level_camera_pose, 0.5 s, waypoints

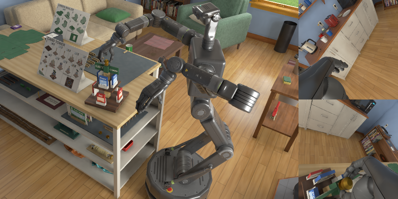R -210 875 1532, 1 100 1, -95 1 -31, 29, tips 15 25 124, 24 69 125, 7 69 125, -10 41 66, -22 39 59. L 54 767 972, 0 100 0, 89 0 45, 96, tips 15 12 123, 21 -106 124, 4 -106 125, -13 -107 122, -28 -104 102. Base. Camera 1183, 4 60 80, 100 -7 0
R447719633501600501405501469029t500500500i500500500m500500500r500500500l500500500 L513692493500600500589500545096t500500500i500500500m500500500r500500500l500500500 B500500500

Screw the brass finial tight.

R447719633500600500466500406011t500506499i499494499m499496499r500500499
